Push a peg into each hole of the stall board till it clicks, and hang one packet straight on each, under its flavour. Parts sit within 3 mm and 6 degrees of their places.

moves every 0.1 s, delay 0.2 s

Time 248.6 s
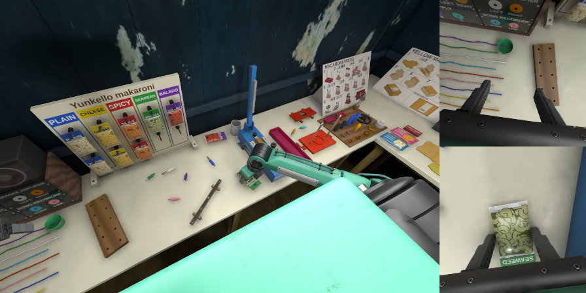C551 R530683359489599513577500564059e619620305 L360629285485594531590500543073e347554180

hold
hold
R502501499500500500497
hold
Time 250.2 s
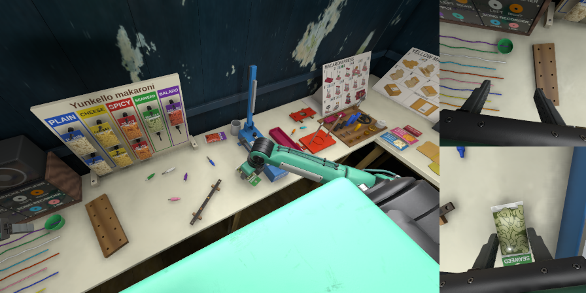C551 R528673359489598516573498568048e620618307 L360629285485594531590500543073e347554180

R479488504509483499500
R479490505510483499500
R480491504510483499500
R481492503510483499500
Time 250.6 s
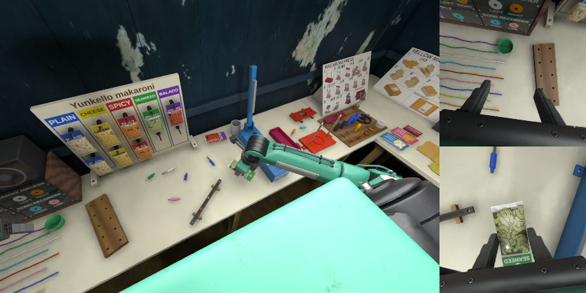C551 R521667361485596523558490581048e618617311 L360629285485594531590500543073e347554180

R481492503510483499500
R481493503510483498500
R481493503511484497500
R481494502511484497500
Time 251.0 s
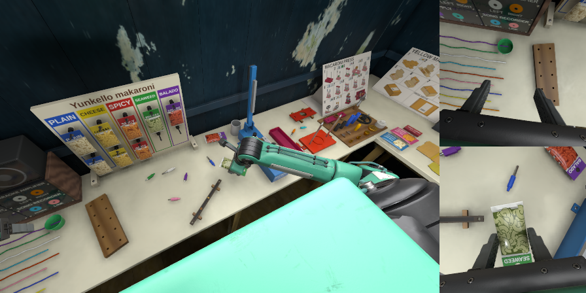C551 R511663363480592534534474591048e614618315 L360629285485594531590500543073e347554180

R481495501511484497500
R481495501511485496500
R482496501511485496500
R482495502512485495500
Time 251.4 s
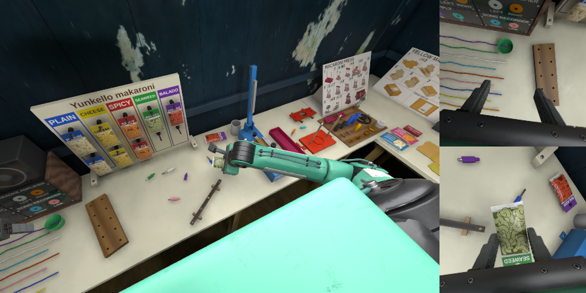C551 R502660364475587543510459590048e610619319 L360629285485594531590500543073e347554180

R483496502512485495500
R482496502512486495500
R483497502512486494500
R482497501512486494500
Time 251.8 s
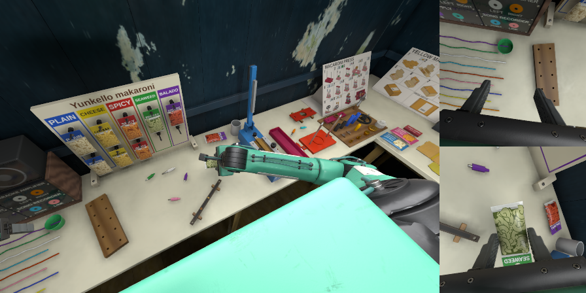C551 R494658365471581551488444582048e605620322 L361629285485594531590500543073e347554180

R482498501512486494500
R483498501513487493500
R483498502513487492500
R483498501513487492500
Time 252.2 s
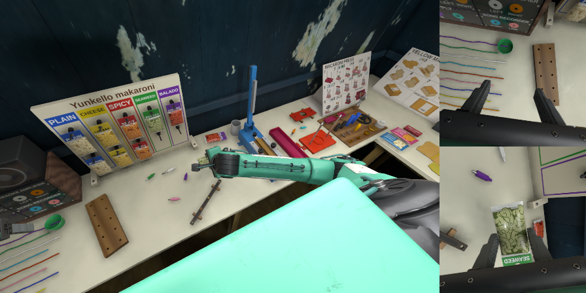C551 R487657365468575558469434568048e600621325 L361629285485594531590500543073e347554180

R483498501513488492500
R483499502513488492500
R482499502513489492500
R483499502513489491500
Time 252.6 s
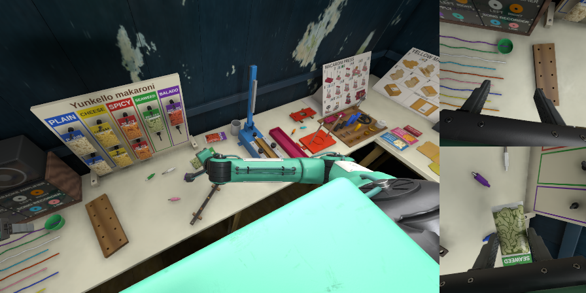C551 R478656366465566567448427545048e594621329 L361629285485594531590500543073e347554180

R483499502514489491500
R483500502514490491500
R483500502514490491500
R483500502514491490500
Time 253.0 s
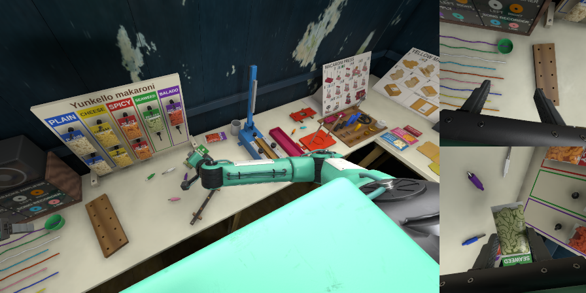C551 R470655367462557573433429520048e588621332 L361629285485594531590500543073e348554180

R483501503514491490500
R482501503514491489500
R482501504514492489500
R482501503514493489500e469498510
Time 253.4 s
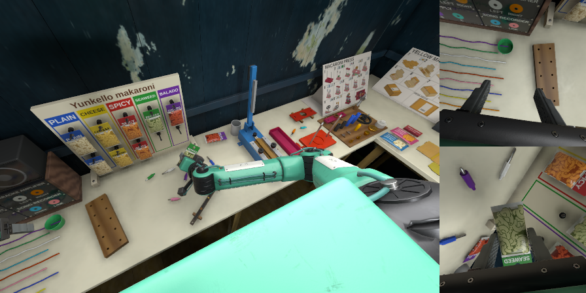C551 R463655369459547578422438497048e581622335 L361629285485594531590500543073e348554180

R483502503514493489500
R483502504514493489500
R482502505514494489500
R482502505515494488500
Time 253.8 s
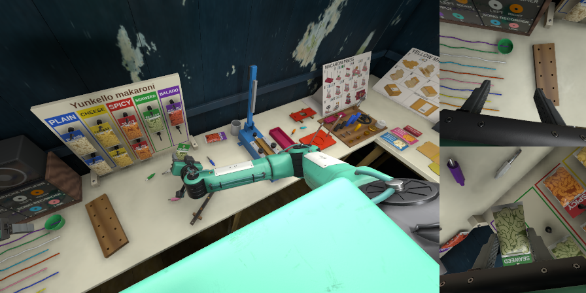C551 R454656370458537583414455476048e572621338 L361629285485594531590500543073e348554180

R482502505515494488500
R483503506514495488500
R482503507514496488500
R483503507513497490500
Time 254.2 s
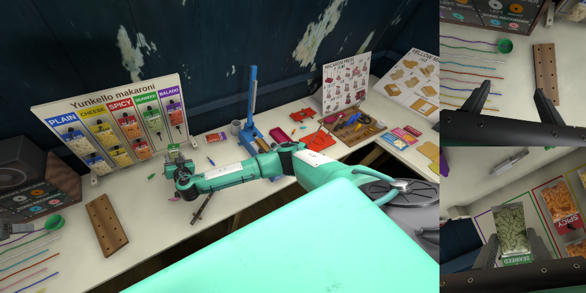C551 R446657373456527586411477461048e563620340 L361629285485594531590500543073e348554180

R485502508510497492500
R489502509507498494500
R494501507504499496500
R498501504
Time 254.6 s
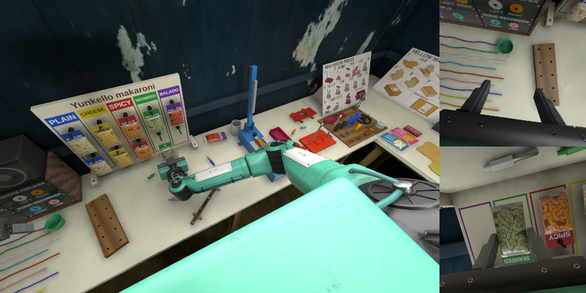C551 R439658376455518588411497455048e554619341 L361629285485594531590500543073e348554180

R500500502
hold
hold
hold
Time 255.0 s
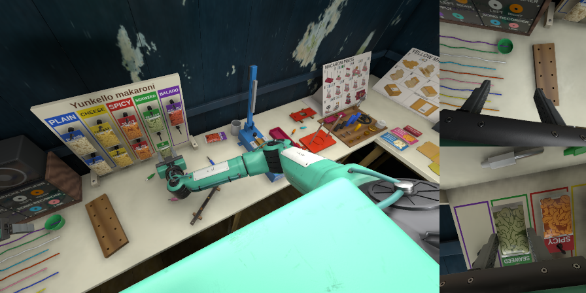C551 R437658378455517588411500455048e552618342 L361629285485594531590500543073e348554180

R500500502
R499500505
R497499509
R496499511e483496503
R495500512e482495503
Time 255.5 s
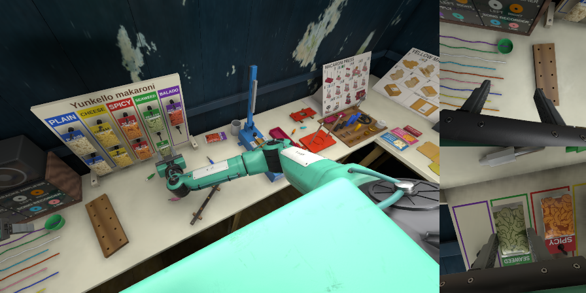C551 R437658380455517588411500455048e551618342 L361629285485594531590500543073e348554180

R495500512
R496501511
R497502510
R497502508
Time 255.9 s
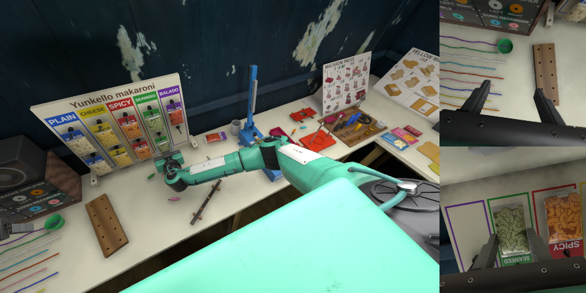C551 R434657385455517588411500455048e549616343 L361629285485594531590500543073e348554180

R498501505
R500501502
hold
hold
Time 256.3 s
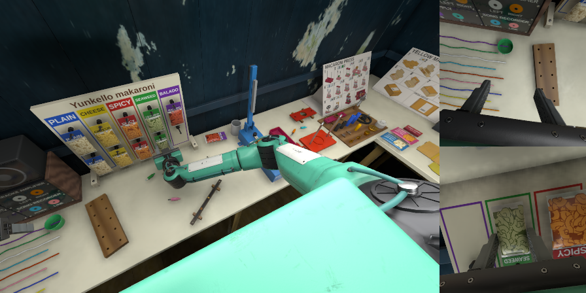C551 R433658388455517588411500455048e547616343 L361629285485594531590500543073e348554180

R501500499501500500524
hold
hold
hold
R502501499
